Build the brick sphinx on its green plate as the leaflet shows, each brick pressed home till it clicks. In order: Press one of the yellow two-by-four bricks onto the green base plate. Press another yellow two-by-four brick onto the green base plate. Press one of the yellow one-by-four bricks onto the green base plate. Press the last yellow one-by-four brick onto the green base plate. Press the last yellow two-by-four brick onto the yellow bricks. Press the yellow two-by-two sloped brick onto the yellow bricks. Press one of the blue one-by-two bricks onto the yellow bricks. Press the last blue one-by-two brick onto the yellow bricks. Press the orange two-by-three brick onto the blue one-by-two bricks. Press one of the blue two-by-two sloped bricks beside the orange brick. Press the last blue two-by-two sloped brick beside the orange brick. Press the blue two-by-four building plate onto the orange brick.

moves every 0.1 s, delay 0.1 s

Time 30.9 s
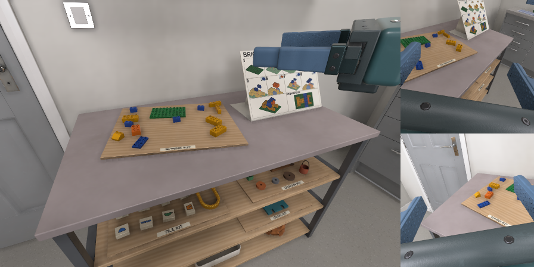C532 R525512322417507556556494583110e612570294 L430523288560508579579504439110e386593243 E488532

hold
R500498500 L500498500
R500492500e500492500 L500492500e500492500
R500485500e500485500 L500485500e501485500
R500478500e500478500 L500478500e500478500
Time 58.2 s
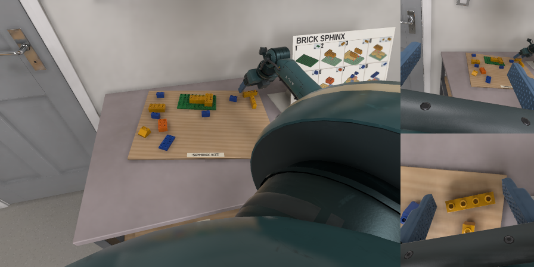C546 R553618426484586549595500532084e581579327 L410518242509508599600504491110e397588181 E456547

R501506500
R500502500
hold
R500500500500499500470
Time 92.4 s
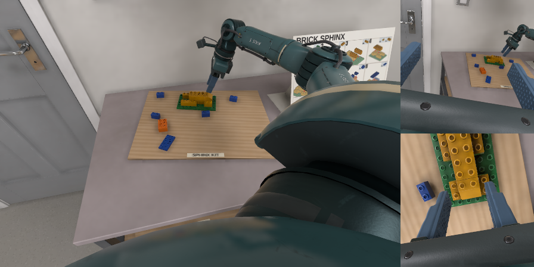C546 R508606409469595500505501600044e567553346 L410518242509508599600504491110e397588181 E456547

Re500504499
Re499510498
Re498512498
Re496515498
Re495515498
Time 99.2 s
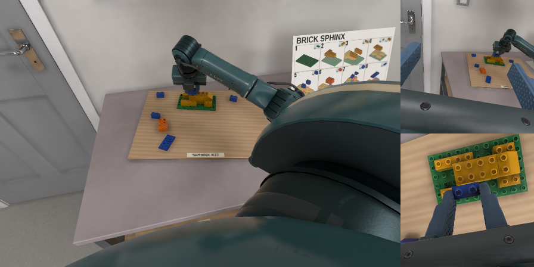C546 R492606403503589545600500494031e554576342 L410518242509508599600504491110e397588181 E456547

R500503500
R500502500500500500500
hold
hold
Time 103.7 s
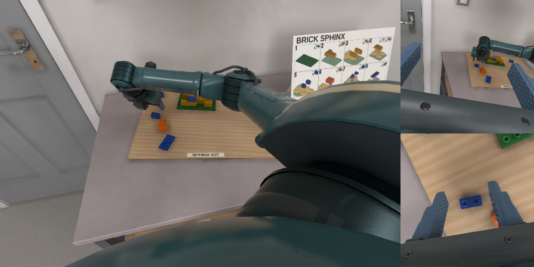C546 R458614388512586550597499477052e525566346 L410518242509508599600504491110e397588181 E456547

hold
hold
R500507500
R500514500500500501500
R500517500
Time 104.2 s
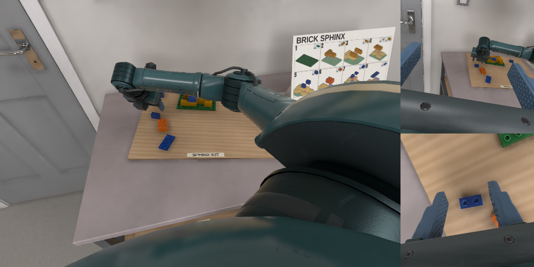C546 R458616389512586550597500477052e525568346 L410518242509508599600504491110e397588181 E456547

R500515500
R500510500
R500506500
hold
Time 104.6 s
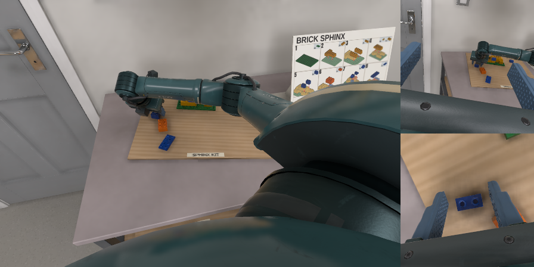C546 R458621388511586550597500477052e525570345 L410518242509508599600504491110e397588181 E456547

hold
R500500500500500500470
hold
hold
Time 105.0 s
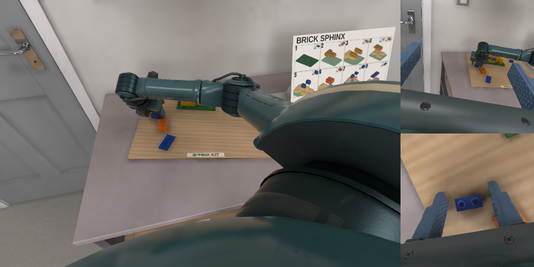C546 R458621388511586550597500477046e525570345 L410518242509508599600504491110e397588181 E456547

hold
hold
hold
R500498500
R502488502
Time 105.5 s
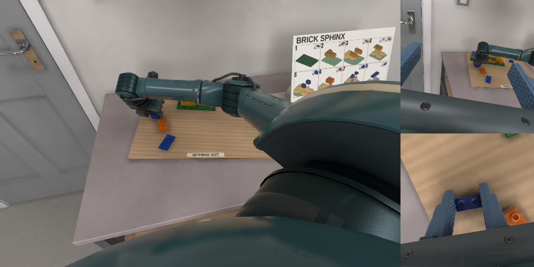C546 R458621388511586550597500477031e525570345 L410518242509508599600504491110e397588181 E456547

R506478505501499500500
R519475515500497500500
R531478526500496500500
R539482533500495500500
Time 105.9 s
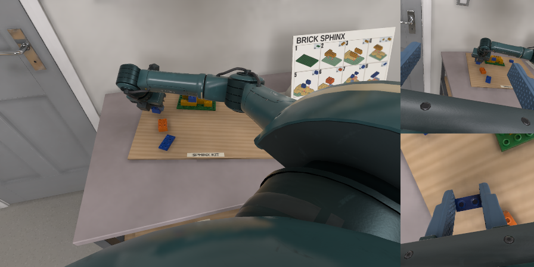C546 R463613393510586551598500480031e532565348 L410518242509508599600504491110e397588181 E456547

R540485534500494500500
R541485534500494500500
R541485534500495500500
R540486533500495500500
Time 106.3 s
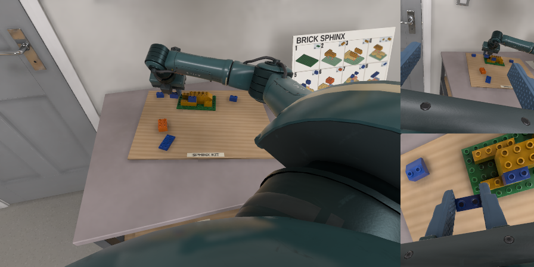C546 R479606407506586551599501488031e547560349 L410518242509508599600504491110e397588181 E456547

R536489530500495500500
R526500521501496500500
R514510512
R505513504
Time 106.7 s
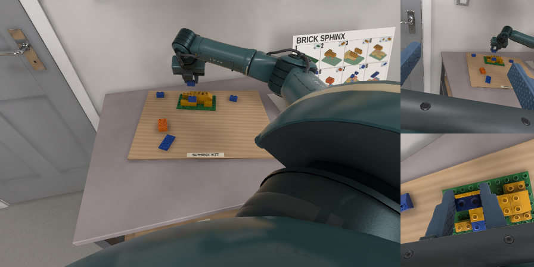C546 R492603418503586551600501494031e553558349 L410518242509508599600504491110e397588181 E456547

R501508501
R500504500
R499502500
hold
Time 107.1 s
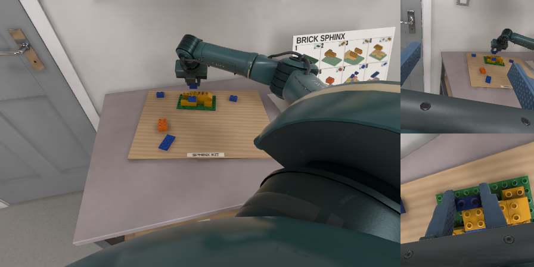C546 R493607419503585552600501494031e554559348 L410518242509508599600504491110e397588181 E456547

hold
hold
R501503501499500500500
R501507501499501499500
R501510501
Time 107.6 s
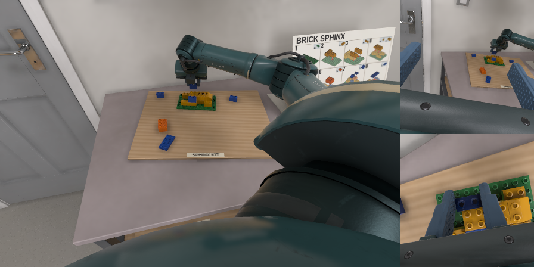C546 R493608419503586552600500494031e554560349 L410518242509508599600504491110e397588181 E456547

R500511500
R500509499
R499508498
R498507499
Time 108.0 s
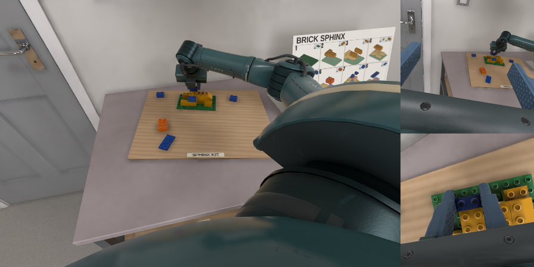C546 R493612419504586551600500493031e553561348 L410518242509508599600504491110e397588181 E456547

R498506499
R502503500
R504502500
R502502500499500500500
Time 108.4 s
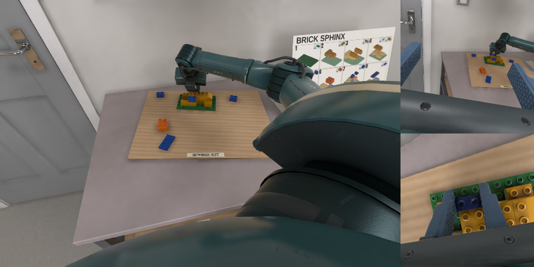C546 R493614418504586551600500493031e553562348 L410518242509508599600504491110e397588181 E456547

R498503500
R498508499498500500500
R499513499498500500500
R500511499
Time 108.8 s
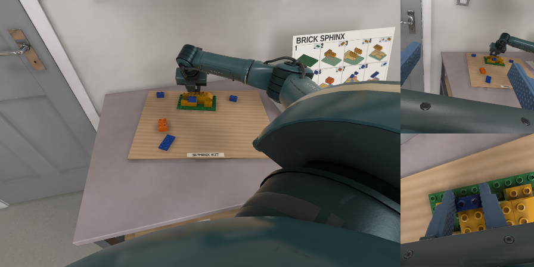C546 R493615419504586550600500493031e552562348 L410518242509508599600504491110e397588181 E456547

hold
R500506500499500499500
R500502500500500500500
R500501500
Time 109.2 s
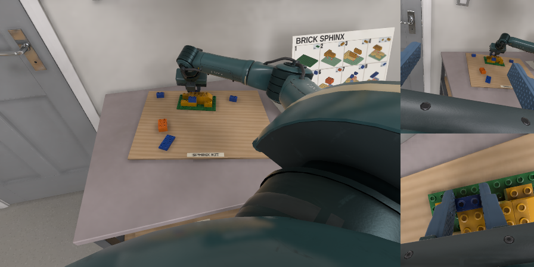C546 R493615419504586551600500493031e553562348 L410518242509508599600504491110e397588181 E456547

hold
hold
R500501500500500500513
hold
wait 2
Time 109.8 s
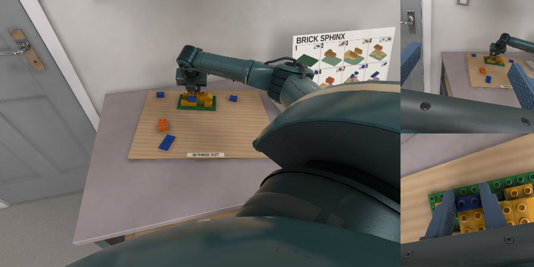C546 R493615418503586551600500493031e553562348 L410518242509508599600504491110e397588181 E456547

hold
hold
R500492500
R500481500
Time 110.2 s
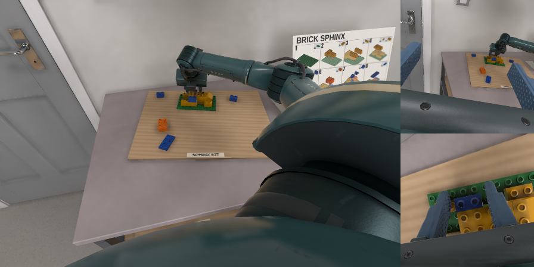C546 R493615418504586551600500493044e553562348 L410518242509508599600504491110e397588181 E456547

R495474492499498500500
R486477476498496500500
R478486463498495500508
R473495456499494500500e501498500
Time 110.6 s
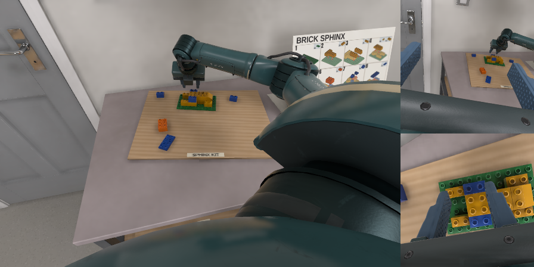C546 R488605410501587549600500497044e554559348 L410518242509508599600504491110e397588181 E456547

R471502452498493500500
R471503452498493499500
R471503452498493499500
R471503451498493500500
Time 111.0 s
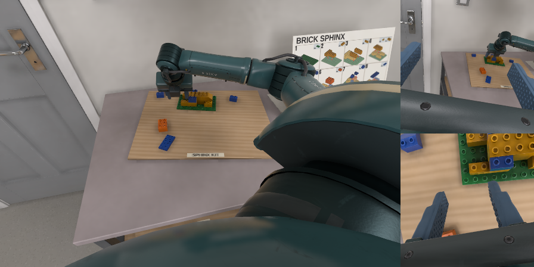C546 R476606390497588548600500508052e552561349 L410518242509508599600504491110e397588181 E456547

R473506453498493500500
R476509459498494500500
R482513471498495500500
R491518485
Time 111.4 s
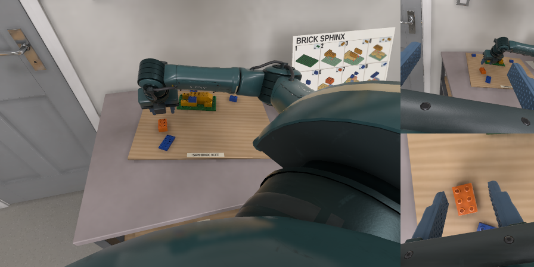C546 R467610373493589545599500516052e546565348 L410518242509508599600504491110e397588181 E456547

R497517496
R500510500
hold
hold
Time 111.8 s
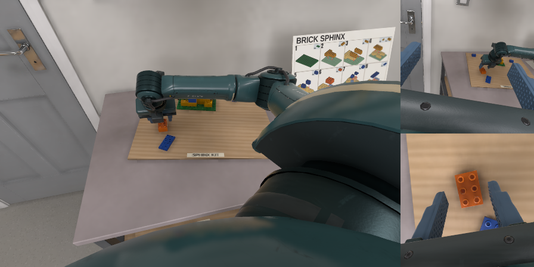C546 R466614371492589544599500517052e545567348 L410518242509508599600504491110e397588181 E456547

hold
R500507500
R500514500
R501517500
R500514500
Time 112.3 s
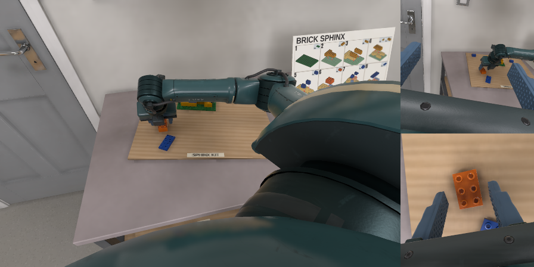C546 R466619371492589544599500517052e546568347 L410518242509508599600504491110e397588181 E456547

R500510500
R500506500
hold
hold
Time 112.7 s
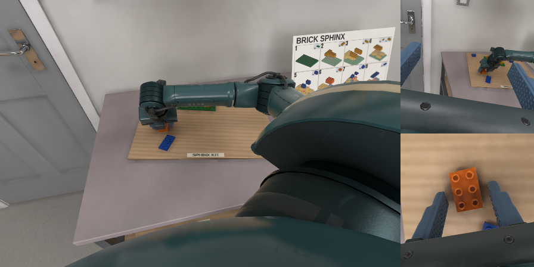C546 R466621371492589544599500517052e546569347 L410518242509508599600504491110e397588181 E456547

R500500500500500500470
hold
hold
hold
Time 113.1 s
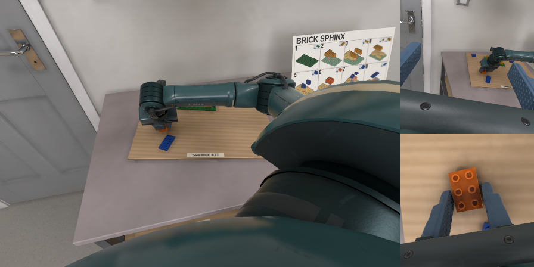C546 R466622372492589544599500517032e546569347 L410518242509508599600504491110e397588181 E456547

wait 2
R500498500
R500488501500499500500
R502477504500497500500
R506478510500490500500
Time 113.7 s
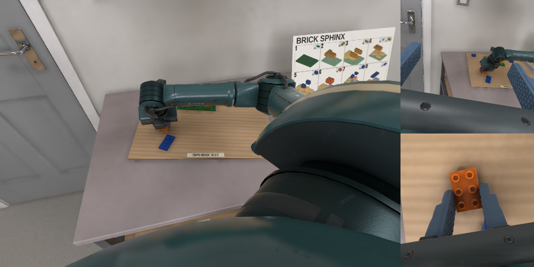C546 R466620372492589544598500518031e546569347 L410518242509508599600504491110e397588181 E456547

R511484517500484500500
R512489520500481500500
R513492520500480500500
R513493520501480500500
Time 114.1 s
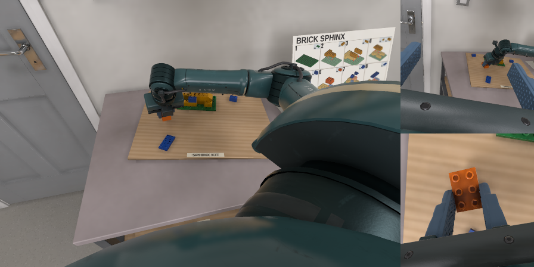C546 R470612378484589542593500537031e553563347 L410518242509508599600504491110e397588181 E456547

R513493521501481500500
R513493520500481500500
R513493520500480500500
R513492520500480500500
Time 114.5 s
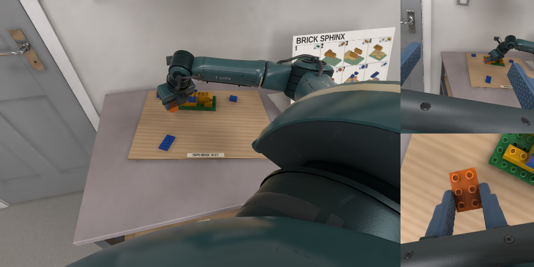C546 R475609386473589536579500561031e562559346 L410518242509508599600504491110e397588181 E456547

R513492519500480500500
R513493519500480500500
R514493519500480500500
R514493519501480500500
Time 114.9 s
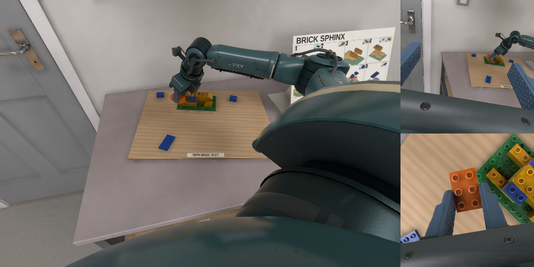C546 R480606394463589526558500581031e567556345 L410518242509508599600504491110e397588181 E456547

R514492519501480500500
R514493519500480500500
R513493519500480500500
R513494518501481499500
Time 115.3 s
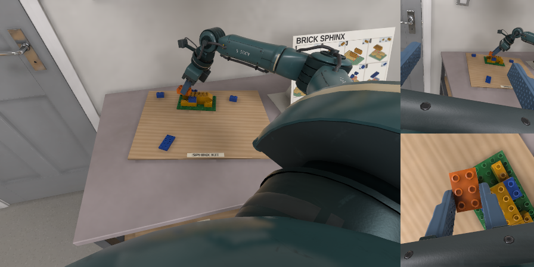C546 R486603402457589515533500594031e567555346 L410518242509508599600504491110e397588181 E456547

R512496517501482499500
R509505512500487500500
R505513506500493500500
R502514502
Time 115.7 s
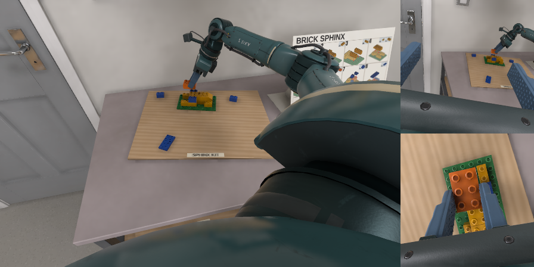C546 R491602409454589504509500600031e562555347 L410518242509508599600504491110e397588181 E456547

R501508500
R500504500
R500502500
hold
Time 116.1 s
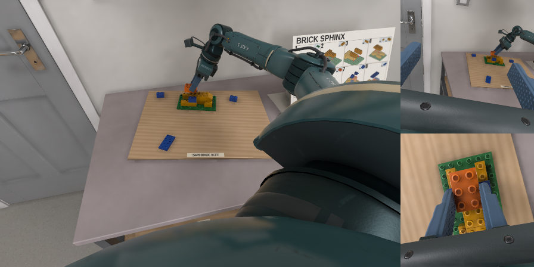C546 R491606410455589503507500600031e561557347 L410518242509508599600504491110e397588181 E456547

hold
hold
R501504500500499500500
R501508500499498500500
R500508500
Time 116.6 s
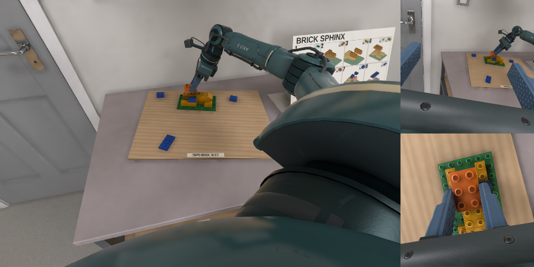C546 R491607410455589503506500600031e561557347 L410518242509508599600504491110e397588181 E456547

R500505500
R500507499500500499500
R500510499
R501512499499500498500
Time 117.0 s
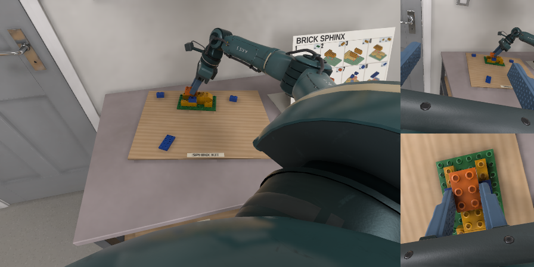C546 R492610410455589502505500600031e560558348 L410518242509508599600504491110e397588181 E456547

R501514499
R501513499
R501512499499500499500
R500507499500500499500
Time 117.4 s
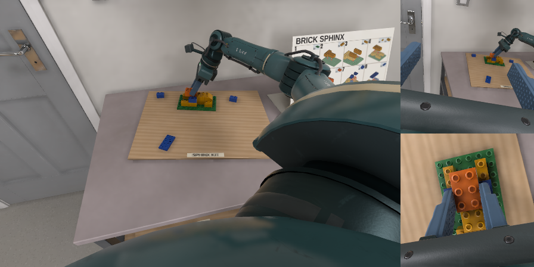C546 R491610410455589502505501600031e559558348 L410518242509508599600504491110e397588182 E456547

R500502500
R500501500
hold
hold
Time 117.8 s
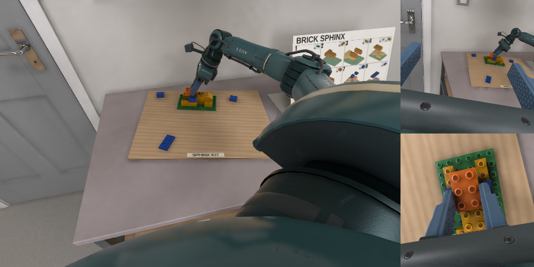C546 R492610410455589502505501600031e560558347 L410518242509508599600504491110e397588181 E456547

R500501500500500500513
hold
hold
hold
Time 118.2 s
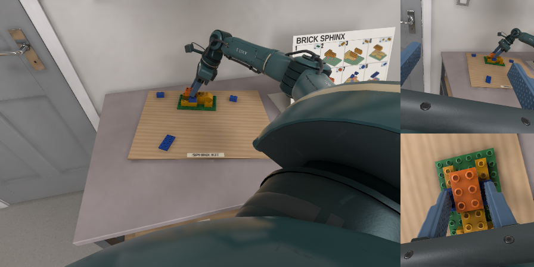C546 R492611410455589502505501600044e560558347 L410518242509508599600504491110e397588181 E456547

R500493500
R501482500
R505475500500496499500
R511478500500490497500
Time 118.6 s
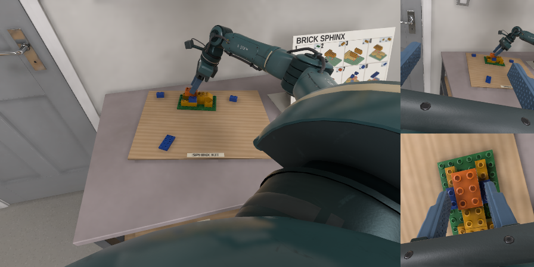C546 R492605410455590501503501600044e560556348 L410518242509508599600504491110e397588181 E456547

R517487501500485496508
R520497501500482495500
R521503501500481495500
R521505502501482495500
